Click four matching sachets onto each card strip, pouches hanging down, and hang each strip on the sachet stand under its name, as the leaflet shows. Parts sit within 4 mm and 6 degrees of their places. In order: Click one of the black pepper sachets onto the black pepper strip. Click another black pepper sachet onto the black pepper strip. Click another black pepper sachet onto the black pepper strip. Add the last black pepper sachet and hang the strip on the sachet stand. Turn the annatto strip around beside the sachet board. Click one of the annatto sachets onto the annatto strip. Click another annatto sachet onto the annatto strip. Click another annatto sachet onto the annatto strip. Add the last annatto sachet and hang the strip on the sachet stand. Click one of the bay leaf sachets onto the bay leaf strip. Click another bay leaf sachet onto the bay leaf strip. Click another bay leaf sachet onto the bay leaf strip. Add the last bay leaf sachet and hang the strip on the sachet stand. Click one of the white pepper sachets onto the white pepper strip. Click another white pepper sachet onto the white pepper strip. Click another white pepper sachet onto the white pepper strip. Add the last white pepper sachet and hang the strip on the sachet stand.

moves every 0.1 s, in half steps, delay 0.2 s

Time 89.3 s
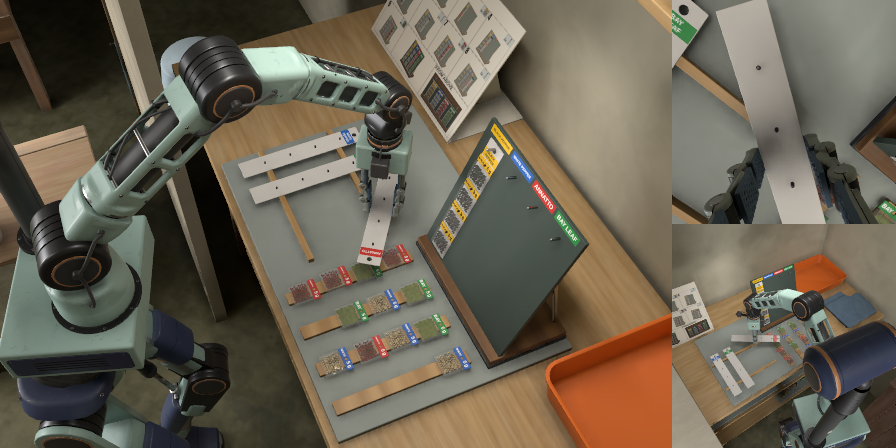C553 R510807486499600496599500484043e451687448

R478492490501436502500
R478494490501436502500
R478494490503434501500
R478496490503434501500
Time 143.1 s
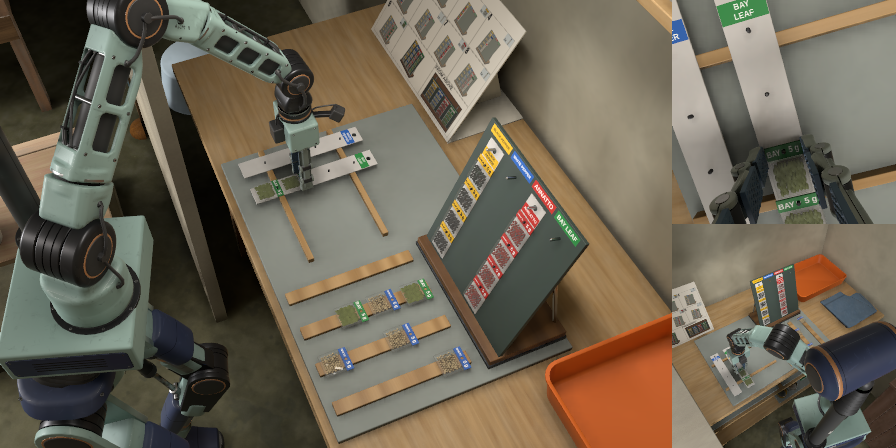C553 R470815515501600501538500407036e415685483

R500488500
R500490500
hold
hold
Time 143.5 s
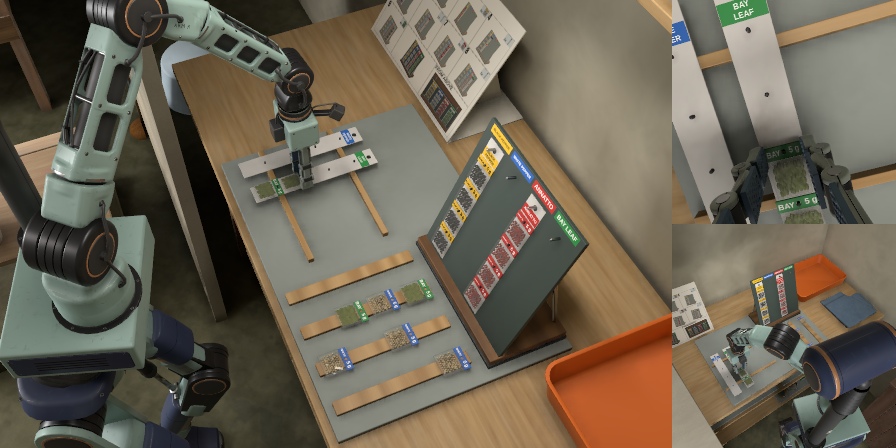C553 R470814515501600501538500407036e415684482

hold
R500502500
R500506500500500500521
R500506500
Re496506506
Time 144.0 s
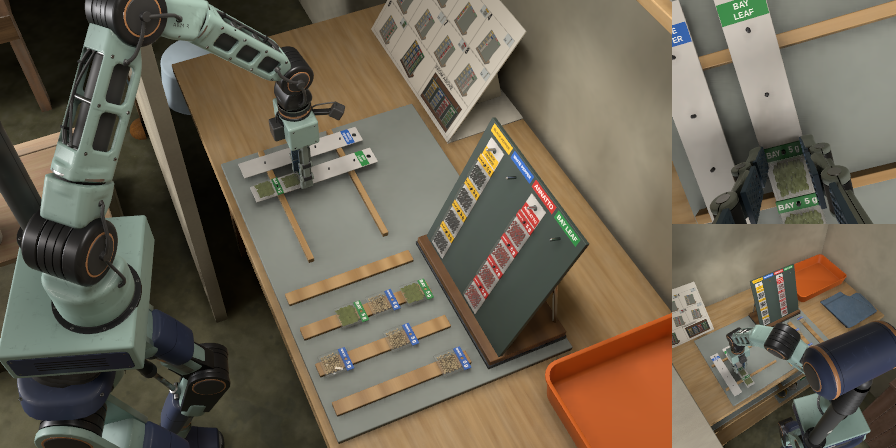C553 R470814515501600501538500407036e415684482

hold
hold
hold
R501498497
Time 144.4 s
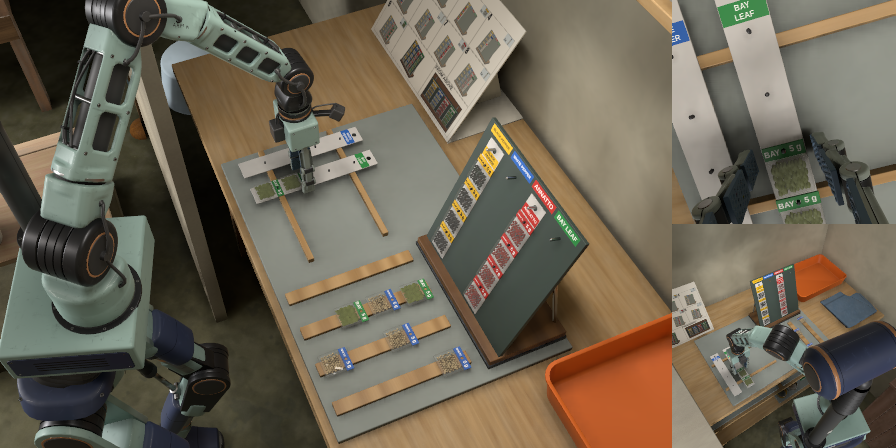C553 R470815515501600501538500407057e414684483

R505486482
R514474461
R526474430
R534484407499500503500
R539490394
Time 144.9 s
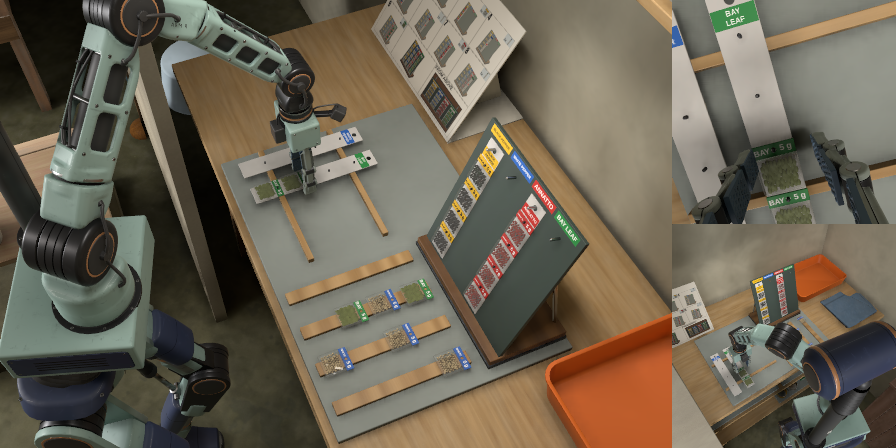C553 R472812511502600501538500407057e414682480

R539492394
R539494394
R539496394e528490464
R539498394
